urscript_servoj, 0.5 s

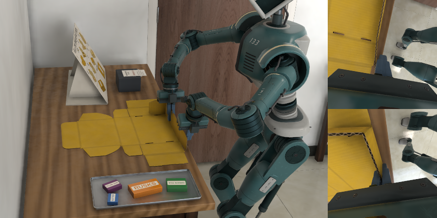R joints 68 32 -89 103 76 -73 -30, 407 -56 33, -4 21 -98, -98 -17 0, 3. L joints 70 57 -95 125 -107 57 -12, 350 130 50, 6 -37 -93, -99 -16 0, 0. Torso joints 401. Base. Camera 576 1699 976, -7 -89 -46, -100 6 4
servoj([1.1925, 0.5590, -1.5563, 1.7901, 1.3297, -1.2720, -0.5194]) # right
rq_move(249) # right
servoj([1.2214, 0.9886, -1.6664, 2.1754, -1.8760, 0.9935, -0.2011]) # left
rq_move(255) # left
set_torso([0.401])
set_base([0.000, 0.000, 0.0000])

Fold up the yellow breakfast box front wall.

servoj([1.1860, 0.5560, -1.5612, 1.7825, 1.3242, -1.2661, -0.5217]) # right
rq_move(255) # right
servoj([1.2363, 0.8343, -1.6006, 1.8852, -1.7146, 0.9836, -0.3866]) # left
rq_move(254) # left
